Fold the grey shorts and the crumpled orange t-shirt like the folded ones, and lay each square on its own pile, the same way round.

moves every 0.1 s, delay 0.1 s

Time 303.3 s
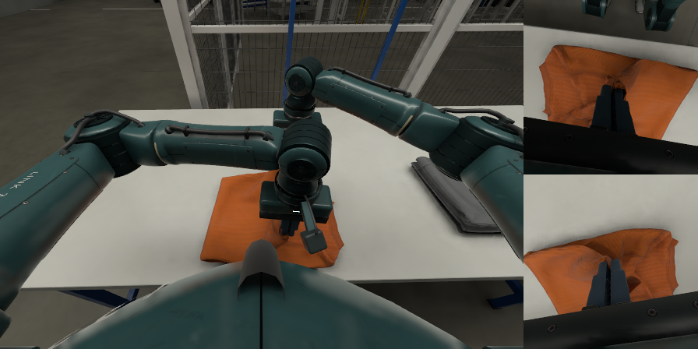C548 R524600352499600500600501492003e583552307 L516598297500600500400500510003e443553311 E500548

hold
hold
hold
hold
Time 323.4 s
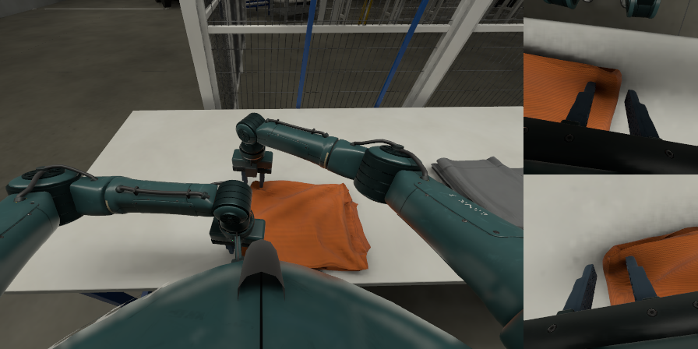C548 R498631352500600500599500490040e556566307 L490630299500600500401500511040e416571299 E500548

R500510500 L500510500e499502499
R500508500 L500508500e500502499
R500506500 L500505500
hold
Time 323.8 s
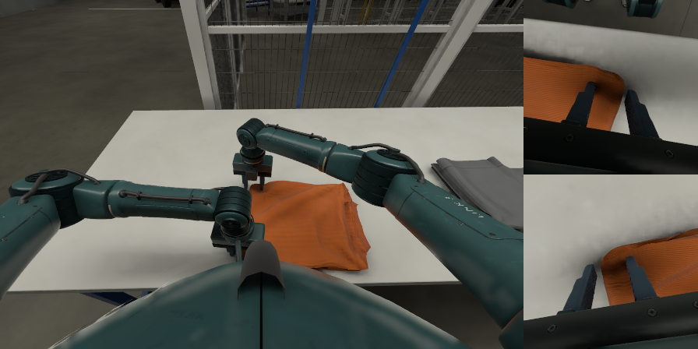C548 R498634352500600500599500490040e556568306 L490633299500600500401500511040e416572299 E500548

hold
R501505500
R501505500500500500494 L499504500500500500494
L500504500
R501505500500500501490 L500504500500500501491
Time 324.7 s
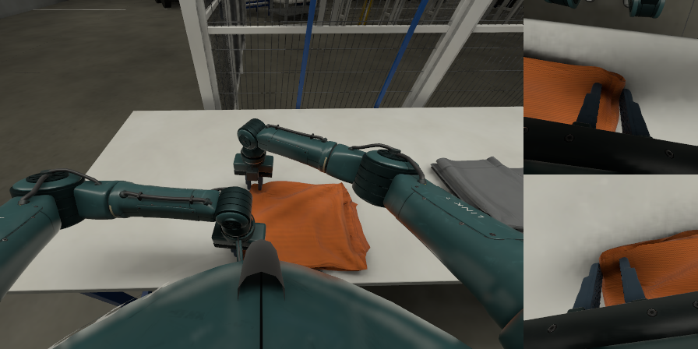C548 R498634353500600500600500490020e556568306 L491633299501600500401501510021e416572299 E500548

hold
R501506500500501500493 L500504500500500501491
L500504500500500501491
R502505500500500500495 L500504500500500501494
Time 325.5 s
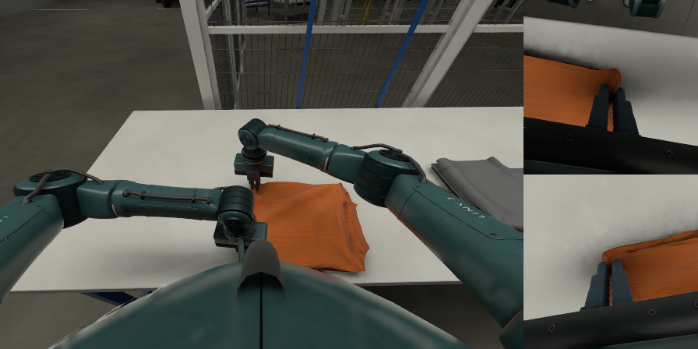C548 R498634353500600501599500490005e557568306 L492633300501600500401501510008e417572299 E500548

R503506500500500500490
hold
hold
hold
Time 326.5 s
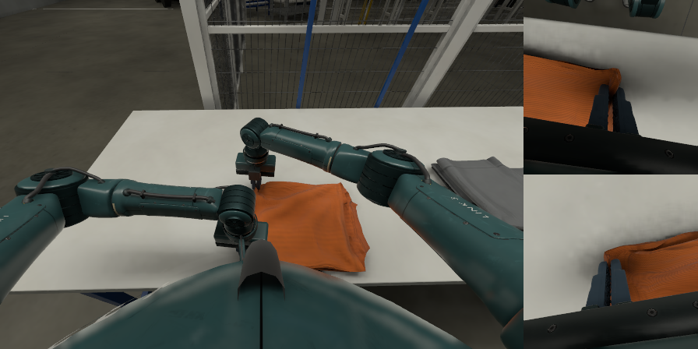C548 R500633352500600500599500490003e558568306 L492632299500600500401500510008e417572299 E500548

R505488499 L504488499
R505487500 L505487499
R505486500 L506486500
R506485499 L507485500
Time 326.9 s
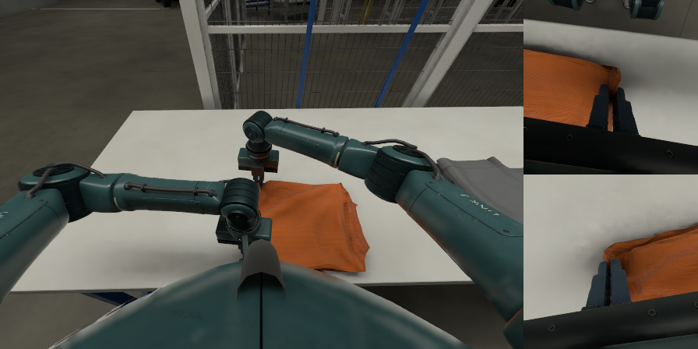C548 R502628352500600500599500490003e561566307 L494626299500600500401500510008e419570301 E500548

R507485499 L507485499
R507486500e509490503 L507485499
R507486500 L507486500
R507487499 L507488500
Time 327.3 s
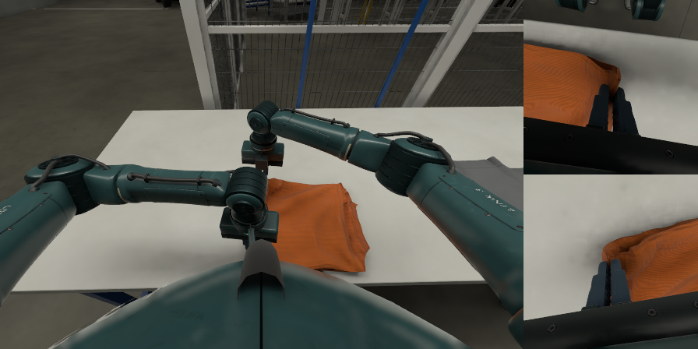C548 R505621352500600500599500490003e566563308 L497620298500600500401500511008e422568303 E500548

R507489499 L507489499
R506490499 L507490499
R505490500 L506491500e507492505
R505492500 L505492500e505493504
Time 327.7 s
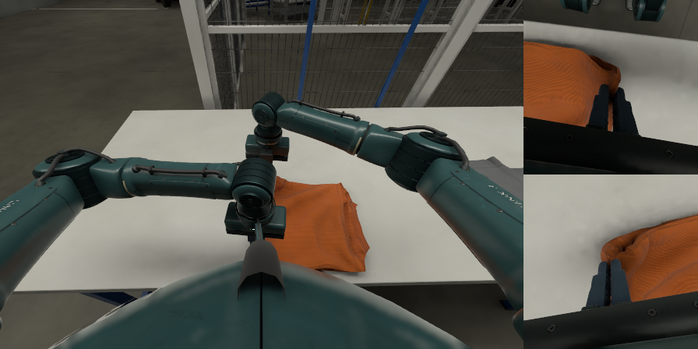C548 R508616351500600500599500490003e569560308 L500615298500600500401500511008e426566305 E500548

R503496500
L501499500
hold
R500500500
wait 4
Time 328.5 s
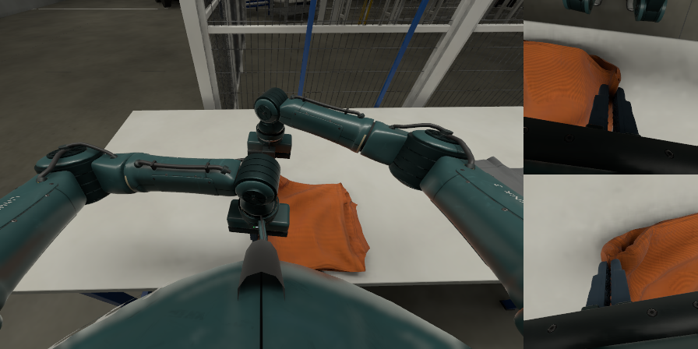C548 R509615351500600500599500490003e570559308 L502613298500600500401500511008e427565306 E500548

hold
hold
hold
hold
hold
L501500500
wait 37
R500496500e499497500 L500497500e500497500
R500489500e499490500 L500490500e500490500
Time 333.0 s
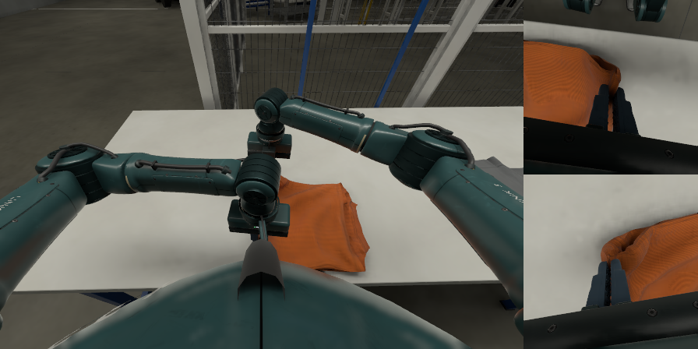C548 R509615351500600500599500490003e570559308 L502613298500600500401500511008e427565306 E500548

R500482499e499482500 L500482500e500482500
R500476499e499477501 L500476500e500477500
R500473500e500475501 L500473500e500476501
R500475500e499477501 L500475500e500477501
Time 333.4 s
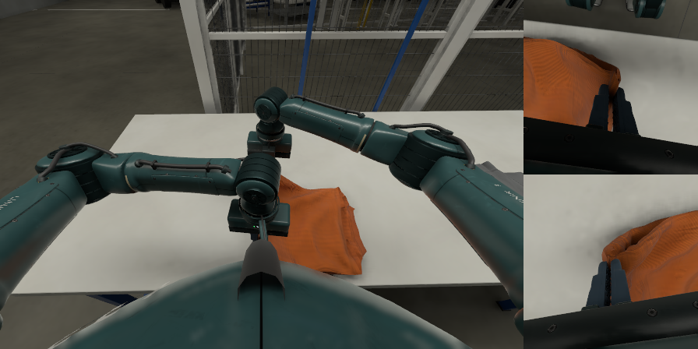C548 R509614351500600500599500490003e570559308 L502613298500600500401500511008e427565306 E500548

R500479500e499479500 L499478499e500479500
R500480500e499479500 L499480499e500480500
R500482500e499480500 L500482500e500480500
R500487500e499483500 L500487500e500483499
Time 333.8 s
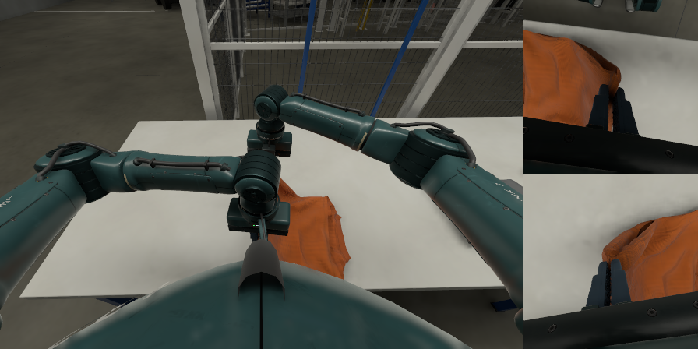C548 R509613351500600500599500490003e570559308 L502612298500600500401500511008e427564306 E500548

R500495500
hold
hold
hold
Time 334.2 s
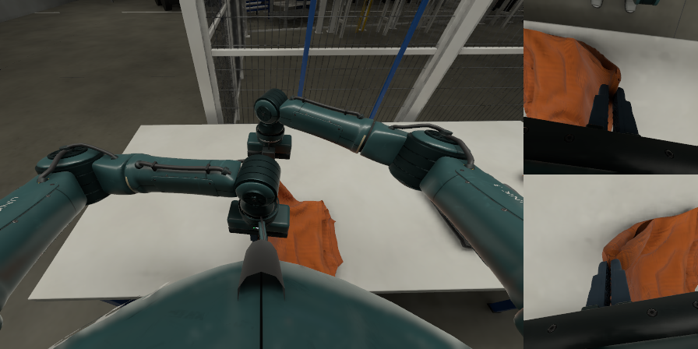C548 R509615351500600500599500490003e570559308 L502614298500600500401500511008e427565306 E500548

hold
hold
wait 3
R504493500 L505493500
R508487500 L509487501
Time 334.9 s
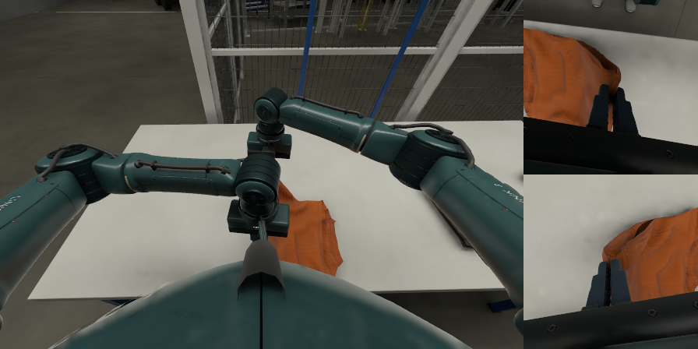C548 R509615351500600500599500490003e570559308 L502613298500600500401500511008e427565306 E500548

R509485500 L510485501
R509486501 L510486500
R508485501 L509485501
R508484501 L509485501
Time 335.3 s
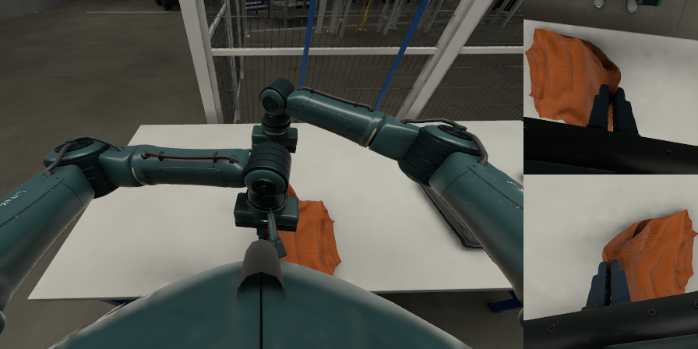C548 R512610351500600500599501490003e574557308 L505608298500600500401500511008e432562308 E500548

R508484501500500499500 L509484501
R508484501 L508483501e509484505
R507483501 L507483501e508477506
R507482502 L506483502e507479505
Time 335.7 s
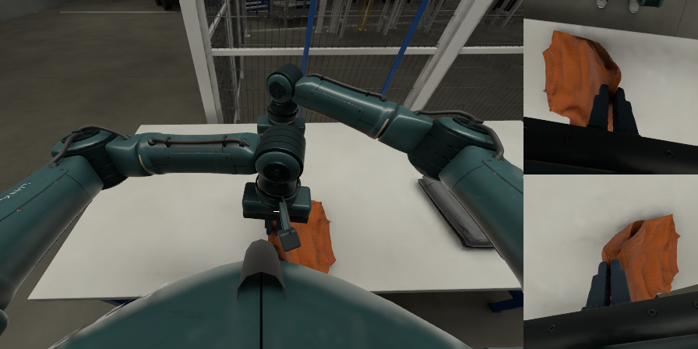C548 R516602352500600500599500490003e577554308 L510600299500600500401500511008e436558310 E500548

R507481502 L505482502e504483504
R506481502 L504480502e505482503
R505479502500501500500 L503479503501500500500e503476503
R505477503500502500500 L502478503501501500500e503478502
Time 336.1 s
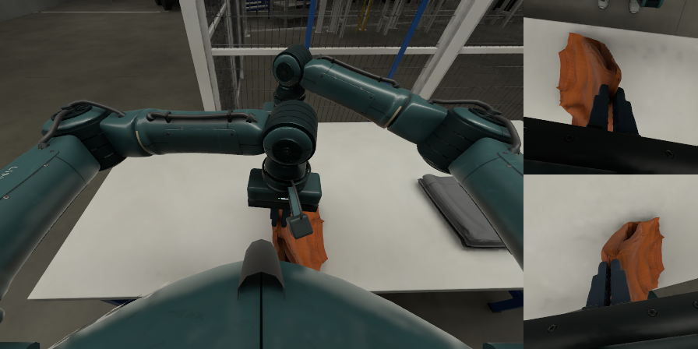C548 R518595352500600500599500490003e578549308 L512593299500600500401500511008e439549311 E500548

R505476504 L501476503e503483501
R504475506500502500500 L501475504500501500500e501478501
R503474506 L501475505500502500500e500472499
R503474506500501500500e497482501 L501474505e500475499
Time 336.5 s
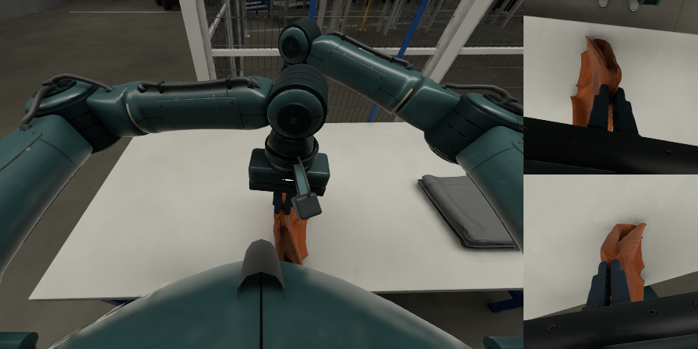C548 R521584354500600500599500487003e578545309 L513583301500600501401500512008e440540312 E500548

R504475505500502500500e499476500 L501474506499502500500e501482499
R504475505500503500500e500477500 L501476507500503500500e500480498
R505480503500506500500e500482499 L498480507500505500500e497478497
R505480502500509500500e501481498 L495480508500509500500e494483497
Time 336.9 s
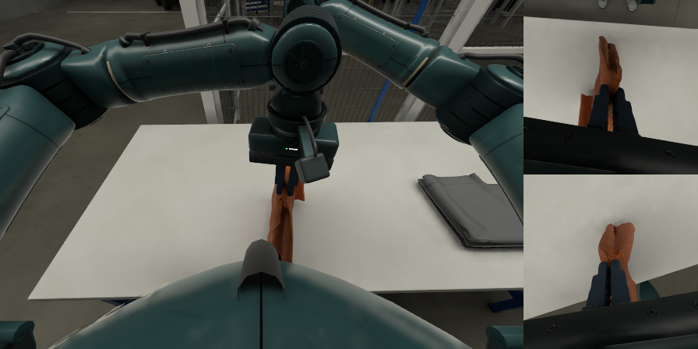C548 R523572357500600500599500484003e578535309 L513571303500600500401500516008e440529312 E500548

R506482501500511500500e503484498 L490481508500512500500e491490497
R507481501500513500500e503484497 L486482509500513500500e486485495
R507483500500514500500e503483497 L482483510500513500500e482484494
R506484500500514500500e503485497 L479484510500514500500e480488493
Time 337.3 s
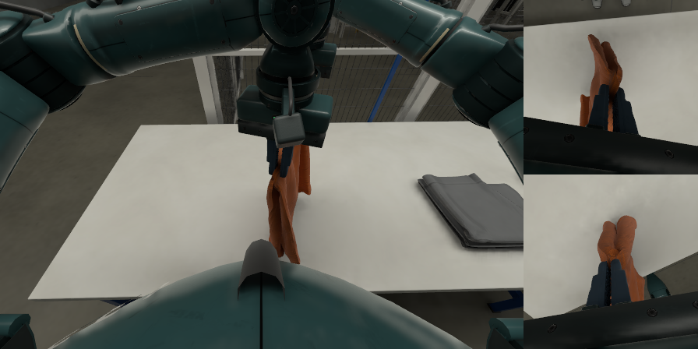C548 R525564357500600500595500468003e579528308 L509562307500600500405500532008e435522310 E500548

R506487500500513500500 L478487510500514500500e480490493
R506489501500514500500 L478489512500514501500e480489492
R505492500500514501500 L481492512500514501500e484494494
R504494499500514501500 L484494512501514501500e487499496
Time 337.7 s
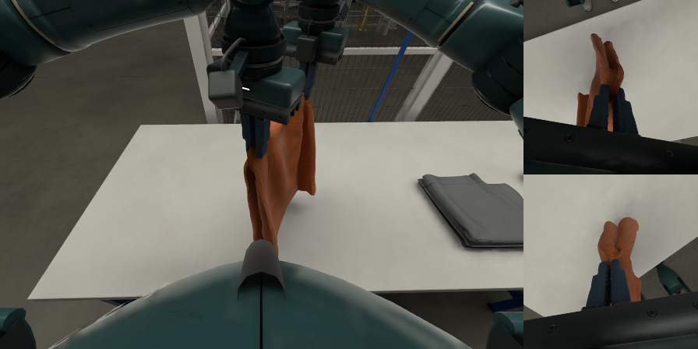C548 R528558358500600500586500449003e580523307 L500556312500600500414500551007e427517307 E500548

R504495498501513501500 L485496512501513501500e488496495
R504496498501513501500 L485497513501513501500e488491493
R503497496501513501500 L485497513501513501500
R502497495501513501500 L486497512502513502500
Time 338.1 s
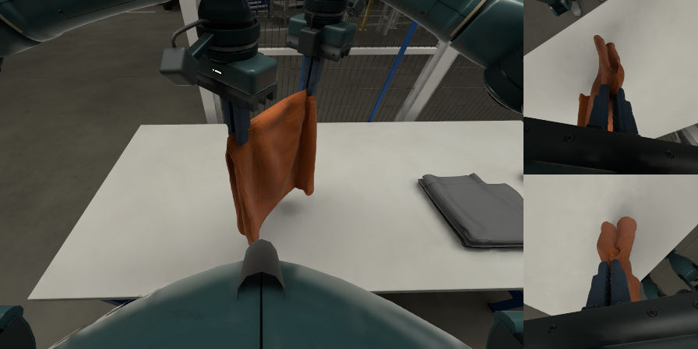C548 R530556357499600502573502432003e582522306 L493554317499600502426498568007e421515304 E500548

R503498495501513501500 L487497513502513502500
R502498495501512501500 L488498513501513501500e492497496
R502499494501512501500 L489499512501512501500e492492494
R502499494501512501500 L489498512501512501500e494494495
